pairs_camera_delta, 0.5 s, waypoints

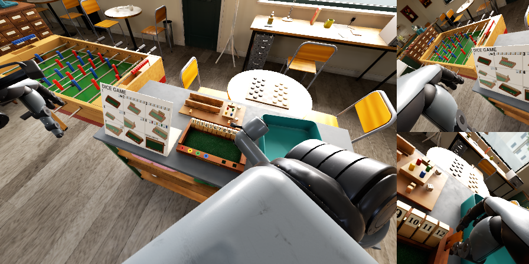R 274 17 739, 9 58 81, 55 -71 45, 8, tips 17 30 123, 25 64 125, 6 45 63, -14 43 56. L -363 -39 362, 0 59 81, 56 67 -49, 96, tips 17 13 122, 29 -106 123, 6 -107 125, -18 -107 121. Base. Head -34 54. Camera 707, 0 -59 -81

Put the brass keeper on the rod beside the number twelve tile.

R: position x=+0 y=+4 z=+6 rotation rx=-0.4 ry=+0.2 rz=-1.1 grip=-8 thumb thumb_x=+2 thumb_y=+17 thumb_z=-5 index index_x=-1 index_y=-18 index_z=-6 middle middle_x=+0 middle_y=+0 middle_z=+0 ring ring_x=+0 ring_y=+0 ring_z=+0 | L: position x=+0 y=+0 z=+0 | base forward=+0 left=+0 turn_left=+0.0
